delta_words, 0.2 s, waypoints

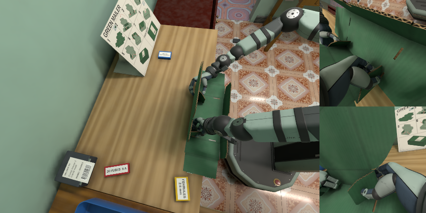R 132 668 354, -22 41 -88, -97 0 24, 29, tips 12 12 104, 18 55 106, 4 53 106, -10 52 102. L 118 690 160, -44 82 -36, -8 -44 -89, 13, tips 14 -29 102, 17 -42 100, 2 -67 103, -10 -76 102. Base. Camera 1510, -7 92 40, 100 7 0

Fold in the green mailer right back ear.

R left 6 down 1 near 1 tipaway 0 close 29t505546479i498473488m500487493r500494498 L right 1 down 12 near 3 tipnear 3 tipright 1 close 12t499485494i500516491m499481501r500500500 B500500500
